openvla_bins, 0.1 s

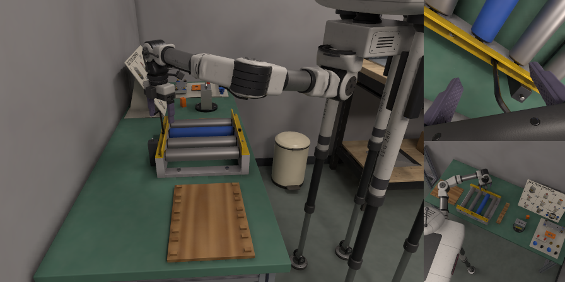R -177 -88 1030, 1 88 47, 76 30 -58, 90. Base. Camera 553, -1 -88 -47

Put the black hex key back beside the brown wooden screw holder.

128 128 128 130 123 123 208 128 128 128
